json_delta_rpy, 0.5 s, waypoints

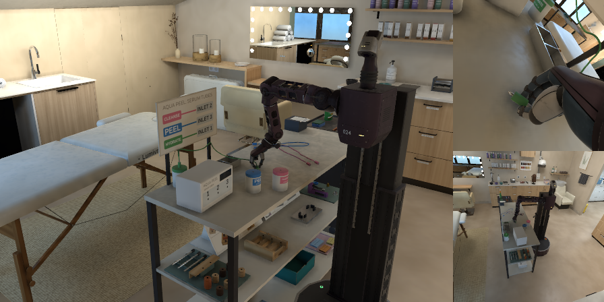R 49 -551 883, 0 1 -100, 79 -62 -1, 8, tips 13 27 103, 20 51 104, 5 45 105, -8 34 52, -17 33 47. Base. Camera 1575 700 1713, -67 -65 -35, -69 72 0

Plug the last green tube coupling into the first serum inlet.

{"arm": {"position": {"x": 0.3, "y": 1.1, "z": 74.2}, "rotation": {"roll": 0.0, "pitch": -0.1, "yaw": 0.0}, "grip": 0.00, "thumb": {"thumb_x": 0.9, "thumb_y": 17.9, "thumb_z": -6.5}, "index": {"index_x": -0.9, "index_y": -7.4, "index_z": -1.9}, "middle": {"middle_x": -0.3, "middle_y": -10.0, "middle_z": -4.9}, "ring": {"ring_x": 0.1, "ring_y": 0.9, "ring_z": -3.7}, "little": {"little_x": -0.3, "little_y": -0.2, "little_z": -3.1}}, "base": {"forward": -0.1, "left": 0.0, "turn_left": 0.0}}
